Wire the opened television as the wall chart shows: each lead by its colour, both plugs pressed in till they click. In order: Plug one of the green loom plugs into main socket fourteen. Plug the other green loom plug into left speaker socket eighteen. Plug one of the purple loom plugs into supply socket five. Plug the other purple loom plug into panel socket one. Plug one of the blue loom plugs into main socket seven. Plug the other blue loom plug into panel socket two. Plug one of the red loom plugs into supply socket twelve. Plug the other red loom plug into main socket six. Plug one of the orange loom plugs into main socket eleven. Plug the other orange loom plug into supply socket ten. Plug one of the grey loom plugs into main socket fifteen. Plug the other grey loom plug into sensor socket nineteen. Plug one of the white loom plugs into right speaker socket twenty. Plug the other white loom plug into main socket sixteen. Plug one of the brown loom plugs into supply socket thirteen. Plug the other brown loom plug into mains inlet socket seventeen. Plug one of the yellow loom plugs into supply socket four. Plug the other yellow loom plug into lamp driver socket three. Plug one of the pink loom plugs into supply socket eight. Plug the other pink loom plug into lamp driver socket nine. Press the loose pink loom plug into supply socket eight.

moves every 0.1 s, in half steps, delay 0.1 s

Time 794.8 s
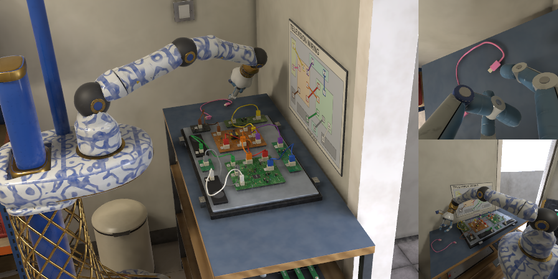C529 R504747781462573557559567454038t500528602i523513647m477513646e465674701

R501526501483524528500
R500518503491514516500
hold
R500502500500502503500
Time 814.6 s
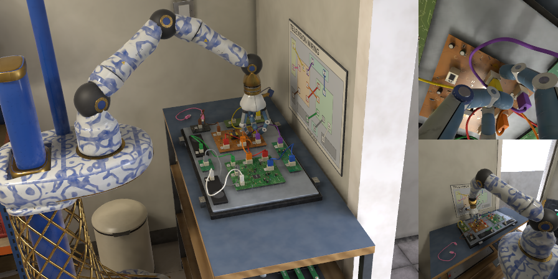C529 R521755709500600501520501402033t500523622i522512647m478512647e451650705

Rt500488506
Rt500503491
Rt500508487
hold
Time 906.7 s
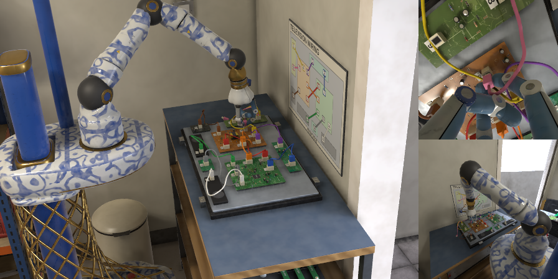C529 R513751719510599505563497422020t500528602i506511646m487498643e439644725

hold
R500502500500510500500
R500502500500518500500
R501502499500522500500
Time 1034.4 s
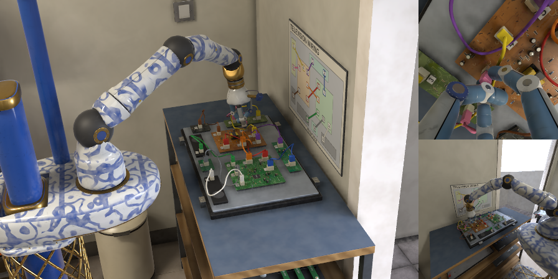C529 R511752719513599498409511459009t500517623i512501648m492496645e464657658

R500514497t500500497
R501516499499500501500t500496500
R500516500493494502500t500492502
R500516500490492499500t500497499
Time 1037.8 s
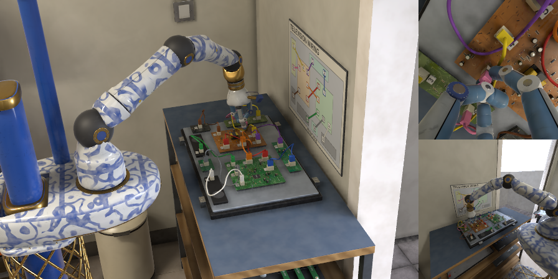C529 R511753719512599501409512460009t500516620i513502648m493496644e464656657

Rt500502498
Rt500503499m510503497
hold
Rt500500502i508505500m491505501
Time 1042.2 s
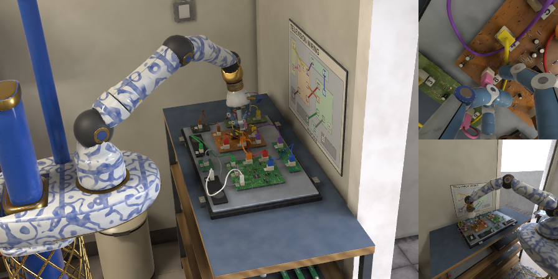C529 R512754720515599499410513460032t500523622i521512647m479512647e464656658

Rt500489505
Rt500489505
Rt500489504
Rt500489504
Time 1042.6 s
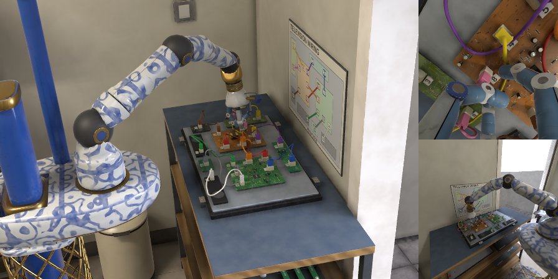C529 R511754719515599499410513459027t500516619i521512647m479512647e463656658

Rt500491502
Rt500495501
Rt500510488
Rt500514480
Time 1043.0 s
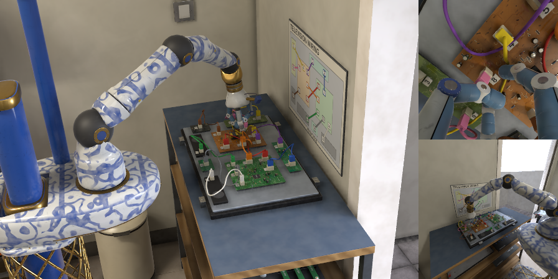C529 R511755719515599499410513459025t500512616i521512647m479512647e464656658

Rt500513480
Rt500512483m499500500
Rt500504495m498501501
Rt500500501m497501501
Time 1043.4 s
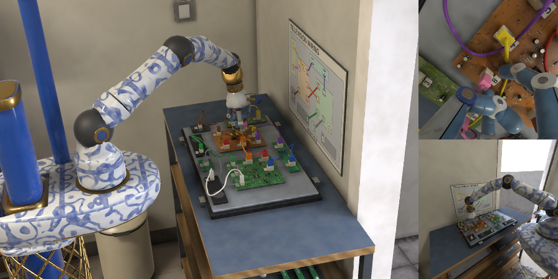C529 R511755719514599499409513459035t500529594i521512647m479512646e464657658

Rt500498505m496502502
Rm496502503
Rt500500503m495503503
Rt500500502m495503504
Rt500500502m494503504
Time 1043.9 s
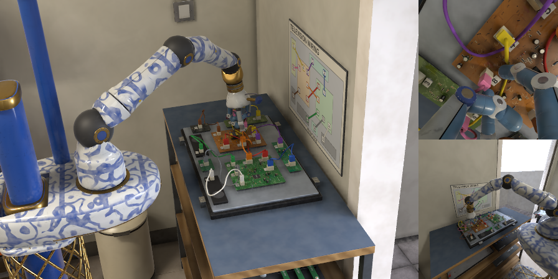C529 R511755719514599499409513460035t500528599i521512647m479512647e464657658

Rt500500502m494504503
Rt500500502m493504503
R501506499t500500502m492504502
R501502499m491505501
R497492497m491505500
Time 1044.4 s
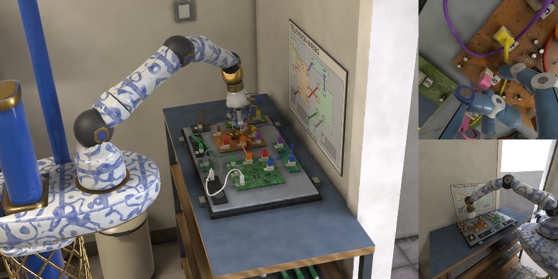C529 R511755719514599499409513460036t500528602i521512647m478512647e464657658

R490480496
R484462494m500501499
R480444490m505497499
R475430488m507497499
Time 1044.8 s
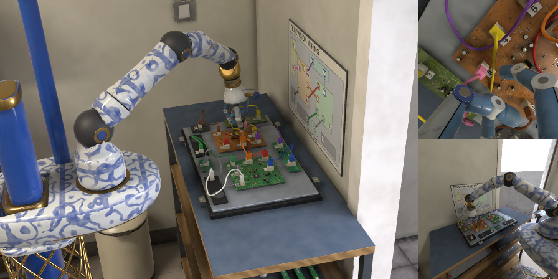C529 R509749718515599499410513459041t500528602i521512647m472516647e462652656

R475414488m506497500
R471406490
R463406490m502499500
R447414490499500504500
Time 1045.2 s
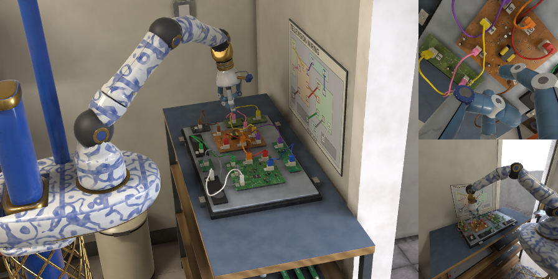C529 R503730716515599500410514459036t500528602i521512647m478513647e456640651

R426434486
R406450484500500506500
R390460481500500506500
R382464481499500507500
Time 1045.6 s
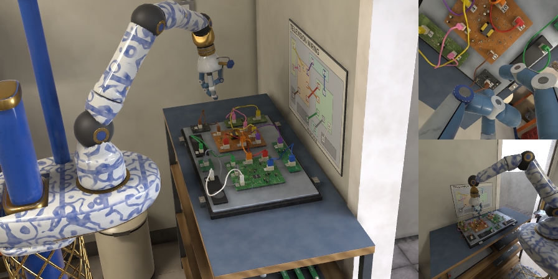C529 R485716712513599500409512459035t500528602i521512647m479513647e446628644

R382466481499500507500
R390470484499500507500
R400472485499500507500
R419478488
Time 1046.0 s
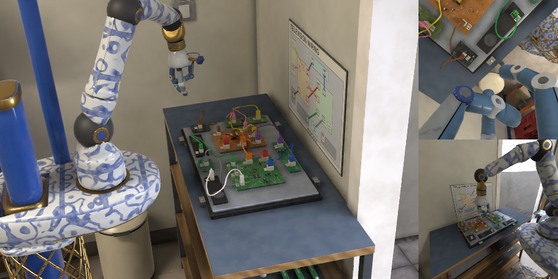C529 R460709708510600500409509459035t500528602i521512647m479513647e432617637

R446484491499500504500
R469490496
R486498498
hold
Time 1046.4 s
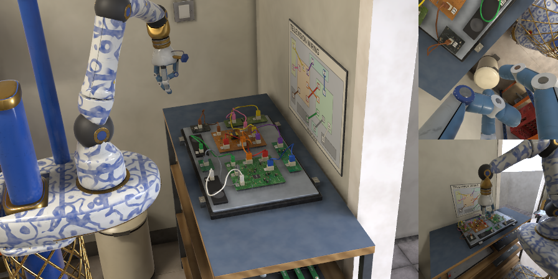C529 R449706706508600500409507459035t500528602i521512647m479513647e425614633

hold
hold
Rt500493517i511507500m488507500
Rt500482529i519511504m481511504
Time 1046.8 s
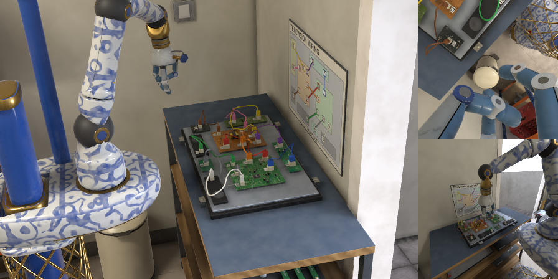C529 R449706706507600499409507459036t500528602i521512647m478513647e425614633

Rt500481528i519511503m481511503
Rt500481518i519511501m481511501
Rt500479515i519511499m481511499
Rt500470518i519511498m482510498
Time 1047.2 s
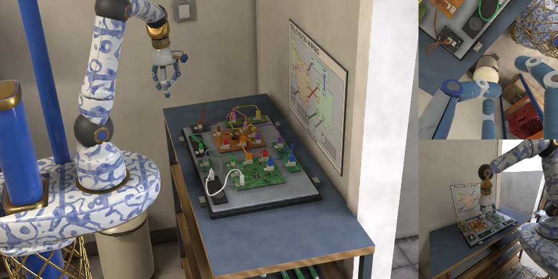C529 R449706706507600499409506459055t500507633i542525650m457525650e425614633

Rt500468516i514508499m486508499
Rt500465512i510506499m490506499
Rt500463506i507504499m492504499
Rt500463502i507504499m493504499
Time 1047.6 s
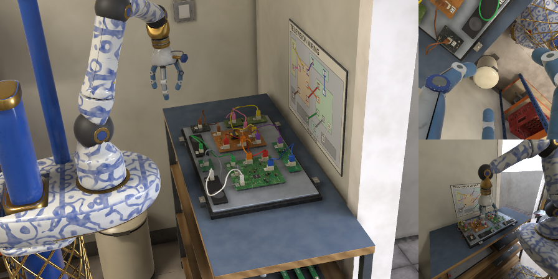C529 R449706706507600499409506459098t500468653i560535648m440535649e425614633

Rt500470497i506503499m493504499
Rt500471494i506503500m494504499
Rt500499499i496498499m503498499
Rt500535501i483490504m515491504
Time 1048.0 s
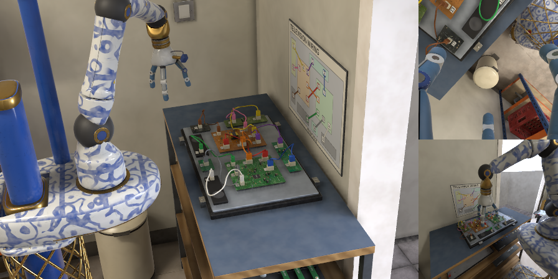C529 R449706706507600499409506459136t500428650i567538648m432539647e425614633

Rt500538502i480489505m520489505
Rt500537496i480489502m520489503
Rt500535489i480489501m520489502
Rt500533486i481489499m520488500
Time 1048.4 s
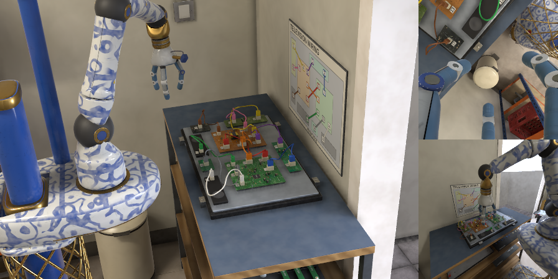C529 R449706706507600499409506459076t500470651i546527651m452528651e425614633

Rt500531482i483490498m518490499
Rt500527477i488492497m513492497
Rt500523478i491495497m508495497
Rt500518481i495497497m506497497
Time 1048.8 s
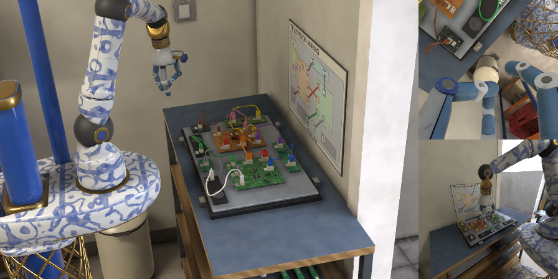C529 R449706706507600499409506459033t500510628i527516649m472516650e425614633

Rt500515483m504497497
Rt500509484m503498498
Rt500505489
R503498500500502500500
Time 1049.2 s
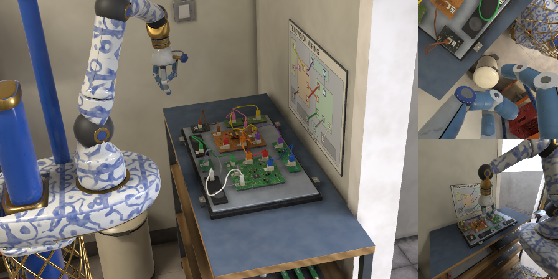C529 R449706706507600499409506459038t500527607i523513647m477513647e425614633

R510500498501508501500t500500496
R520506496501514501500t500499496
R536510493503528500500t500499496
R553514492504542501500
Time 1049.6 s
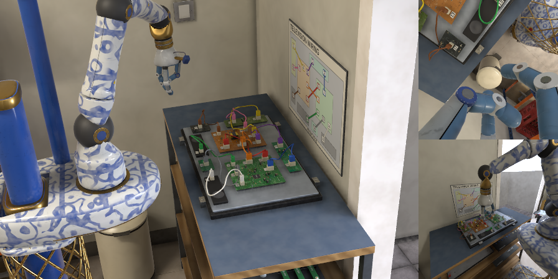C529 R452707706507600500406506467038t500528601i523513647m477513647e426614633

R567518489504554501500
R580520487504562501500
R584522485504564501500t500500501
R581522485504564501500
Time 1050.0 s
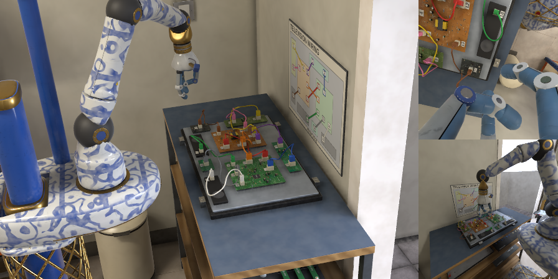C529 R470712703504600500401504516038t500527599i523513647m477513647e434618635

R581522485503564503500
R584522485503566503500t500501502
R583522486503566500500
R583520486503566500500t500501502
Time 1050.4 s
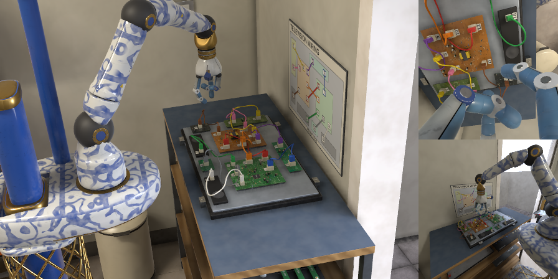C529 R487716700502600500418501557038t500528601i523513647m477513647e441622638

R583520486501564501500
R583522486501564501500
R579526485501558501500
R572528487501550499500
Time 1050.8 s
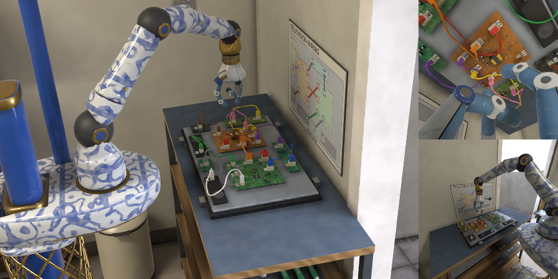C529 R505721697500600501455499590039t500529602i523513647m477513647e450630642

R559534489501538499500
R546540494501524499500
R538544494500512500500
R529546494
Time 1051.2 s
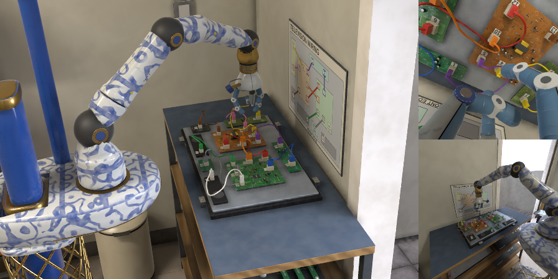C529 R518729695499600501480499598039t500528602i523513647m477513647e459638645

R524542495
R520536496
R514524497
R508514497
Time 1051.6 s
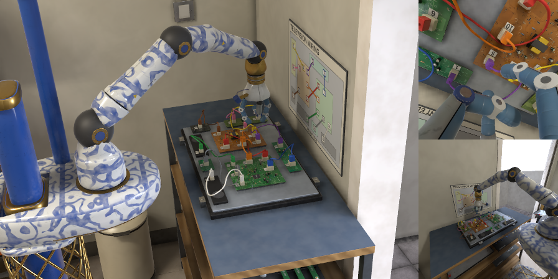C529 R523738694499600501480499598039t500529602i523513647m477513647e464646646

R504506498
hold
hold
hold
R499508501
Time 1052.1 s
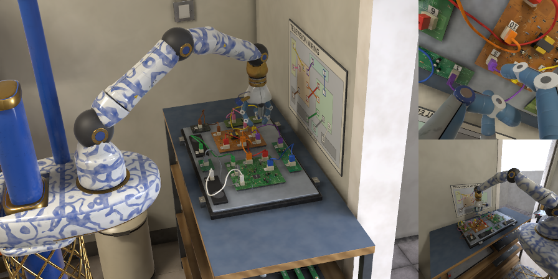C529 R524740694499600501480499598039t500529602i523513647m477513647e465647646

R500520500
R503532500
R503538500
R501532501
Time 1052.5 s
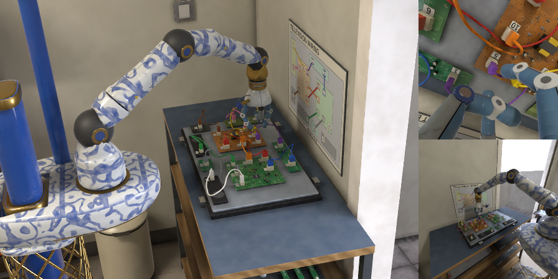C529 R524745694499600501480499598039t500529602i523513647m477513647e466650647

R500524500
R500512500
hold
hold
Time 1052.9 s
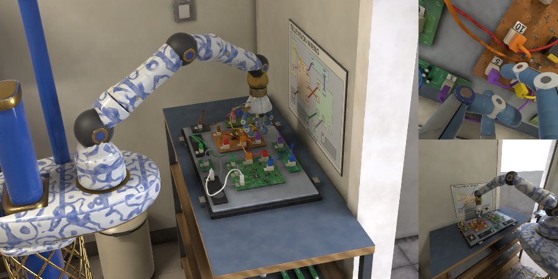C529 R524750694499600501480499598039t500529602i523513647m477513647e467651648

hold
Rt500489522
Rt500485527
Rt500487522
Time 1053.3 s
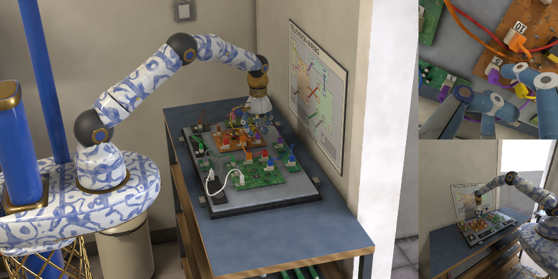C529 R524749694499600501480499598036t500525613i523513647m477513647e467651648

hold
Rt500497504
Rt500498503
Rt500499502
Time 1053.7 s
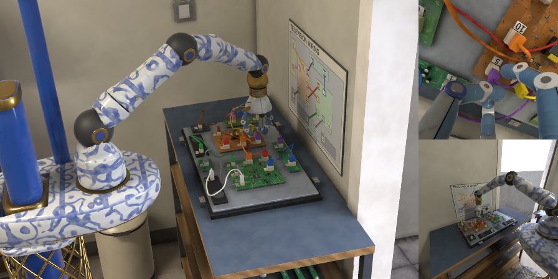C529 R524749694499600501480499598029t500513630i523513647m477513647e467651648

Rt500501496
Rt500501497
Rt500500497
Rt500501497
Rt500501496
hold
R500502500
R500504500
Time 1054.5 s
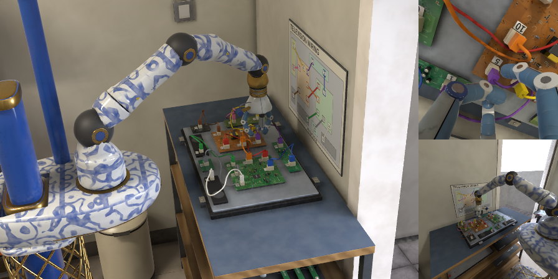C529 R524749694499600501480499598030t500515623i523513647m477513647e467651648

R501506499501502499500
R501508499501504499500
R500508500t500500501
R499508501499500499500
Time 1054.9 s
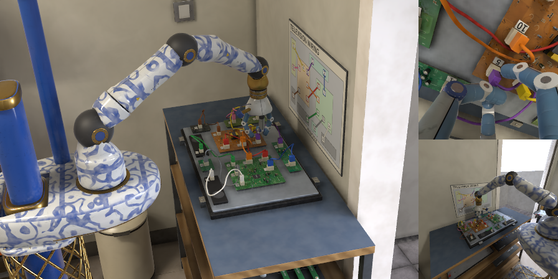C529 R524751694500600502482498598030t500515623i523513647m477513647e467652648

R500508500500496497500t500500502
R499506499501494499500
R499506499t500499502
R500506500
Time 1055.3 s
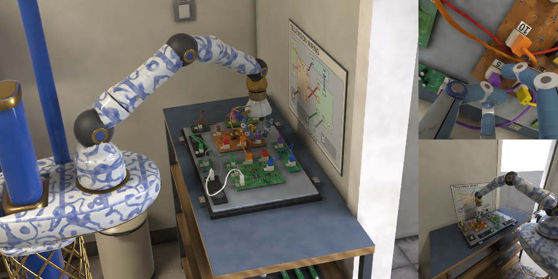C529 R524753694501600502479499598030t500516624i523513647m477513647e467652648

R501508501499502504500t500499500
R503510500497506506500t500499499
R501510499t500499498
R500510500500500500500t500495501
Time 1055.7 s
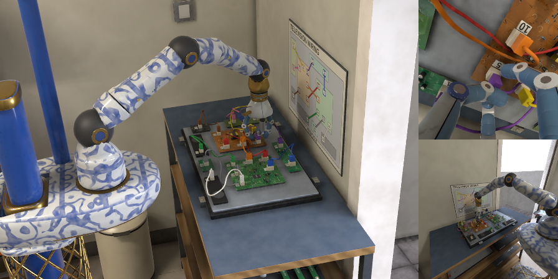C529 R524754694499600501482499598031t500517620i523513647m477513647e468654648

R497510500500496497500t500492503
R497510500501496496500t500490504
R497512500t500490504
R499512499499500501500t500494502
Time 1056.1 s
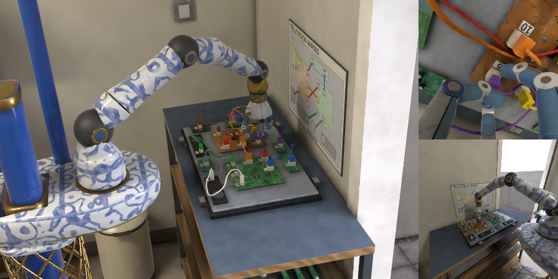C529 R524754695501600502480498598028t500512617i523513647m477513647e468653648

Rt500498501
Rt500503502
R499502499t500507503
R500496500t500509505
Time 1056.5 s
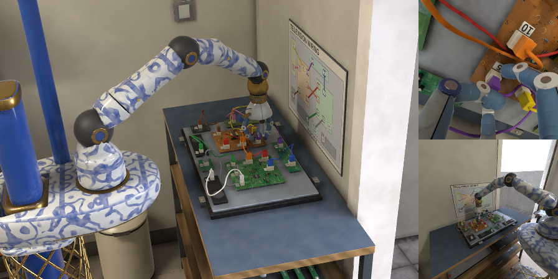C529 R524755694500600501480499598028t500513615i523513647m477513647e468654649

Rt500510505
Rt500503508
Rt500497508
Rt500491508
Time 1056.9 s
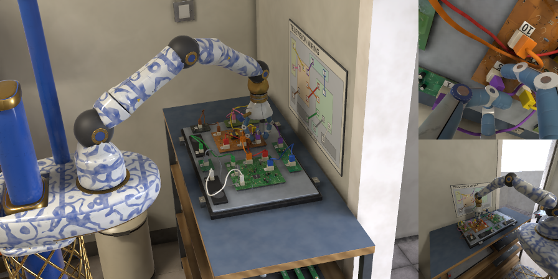C529 R524754694500600501480499598035t500522621i523513647m477513647e468654648

Rt500487507
Rt500501494
Rt500510485
Rt500515477
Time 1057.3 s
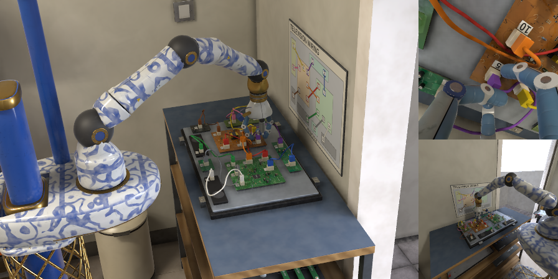C529 R524754695500600501480499598032t500518620i523513647m477513647e468654648

Rt500509481
Rt500503492
Rt500498498
hold
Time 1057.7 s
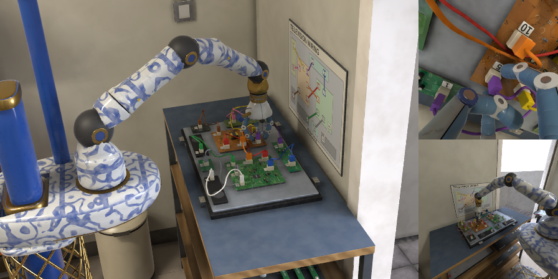C529 R524755695500600501480499598039t500530600i523513647m477513647e468654649

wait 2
Rt500500501
hold
Rt500501502
hold
R499498499
R499492499
R500484500
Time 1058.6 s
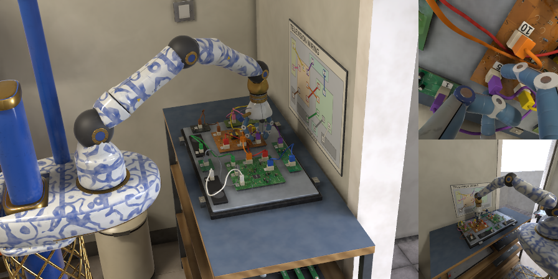C529 R524754694500600501480499598039t500529602i523513647m477513647e468653648

R500470500
R500454500e486478501
R496434499
R493416499
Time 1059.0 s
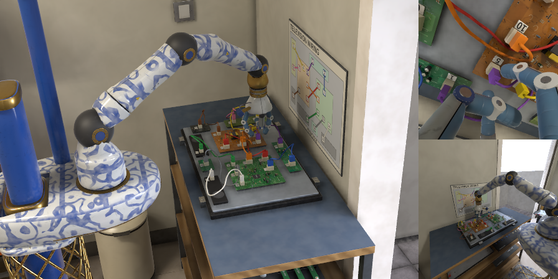C529 R524748694500600501480499598039t500529602i523513647m477513647e466650648

R486406495
R474404490
R455416481
R435434470
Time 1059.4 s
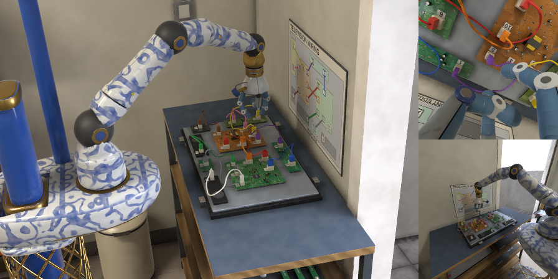C529 R521728693501600501480499598039t500529602i523513647m477513647e460639644

R415454460
R399468453
R393474451
R392476450
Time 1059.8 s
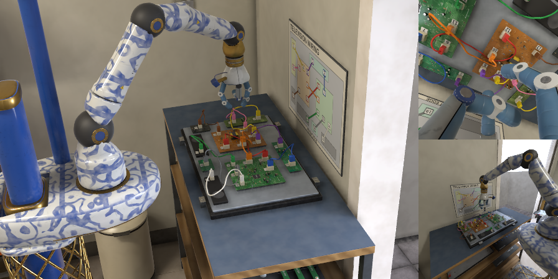C529 R503717685501600502480499598039t500529602i523513647m477513647e445623635

R390476448
R392476450
R392476450
R394478449
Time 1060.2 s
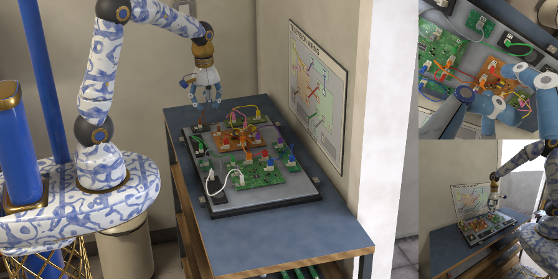C529 R479712674502600501480499598039t500529602i523513647m477513647e424612624

R403480455
R416482461
R441488473
R465494485
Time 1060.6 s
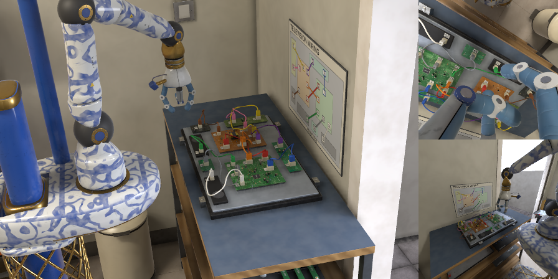C529 R458707663502600501480499598039t500529602i523513647m477513647e403608614

R484498494
hold
hold
R501500499
